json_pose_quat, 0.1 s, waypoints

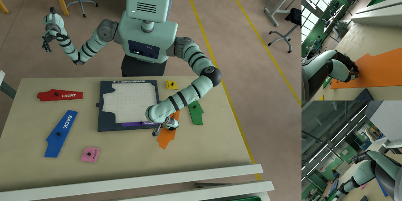R 373 -351 1166, 39 91 10, 92 -40 3, 81, tips 13 -10 103, 18 89 104, 3 89 105. L 544 251 915, -2 1 -100, 25 -97 -1, 6, tips 13 -30 104, 20 -47 106, 5 -50 105. Base. Camera 833 121 1692, -48 -1 -88, -22 97 11
{"right": {"position": [0.373, -0.351, 1.166], "rotation": [0.398, -0.553, -0.377, -0.627], "gripper": 0.081, "thumb": [0.013, -0.010, 0.103], "index": [0.018, 0.089, 0.104], "middle": [0.003, 0.089, 0.105]}, "left": {"position": [0.544, 0.251, 0.915], "rotation": [0.006, -0.992, -0.127, 0.010], "gripper": 0.006, "thumb": [0.013, -0.030, 0.104], "index": [0.020, -0.047, 0.106], "middle": [0.005, -0.050, 0.105]}, "base": [0.000, 0.000, 0.000]}

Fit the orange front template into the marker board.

{"left": {"position": [0.539, 0.228, 0.915], "rotation": [0.005, -0.968, -0.251, 0.015], "gripper": 0.000, "thumb": [0.014, -0.041, 0.100], "index": [0.018, -0.041, 0.103], "middle": [0.005, -0.043, 0.102]}}
